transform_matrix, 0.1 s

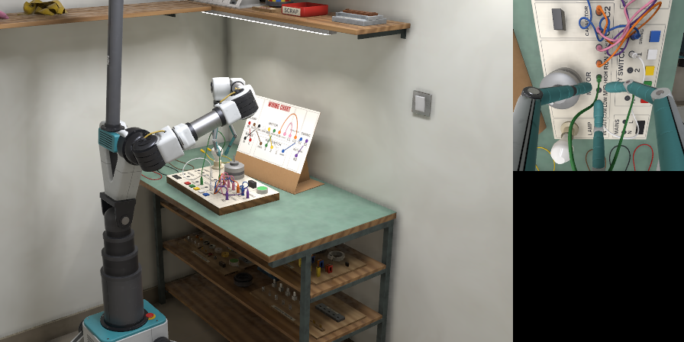R 536 54 996, 0 1 -100, -84 54 0, 23, tips 0 -18 200, 15 9 199, -15 9 199. Base. Camera -1061 -2291 1935, 57 75 -34, 79 -61 0
matrix: -0.544 -0.839 0.002 0.536 -0.839 0.544 0.006 0.054 -0.007 0.001 -1.000 0.996; gripper: 0.023; thumb: 0.000 -0.018 0.200; index: 0.015 0.009 0.199; middle: -0.015 0.009 0.199
base: 0.000 0.000 0.000

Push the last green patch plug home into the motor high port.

matrix: -0.543 -0.840 0.000 0.536 -0.840 0.543 0.004 0.054 -0.003 0.003 -1.000 1.017; middle: -0.015 0.009 0.200
